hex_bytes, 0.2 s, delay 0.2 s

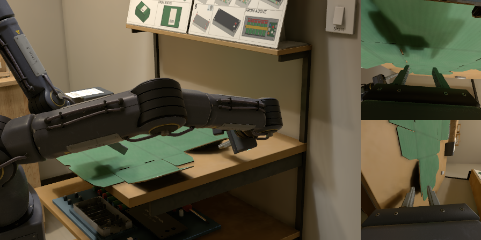R 96 456 1280, -40 50 77, -29 -86 41, 31. L -181 458 1247, 62 65 44, -57 0 82, 60. Base. Camera 1287, -1 30 95, 100 3 0

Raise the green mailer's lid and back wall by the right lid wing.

800800800800800800B7D8107FD810800800800744800800800
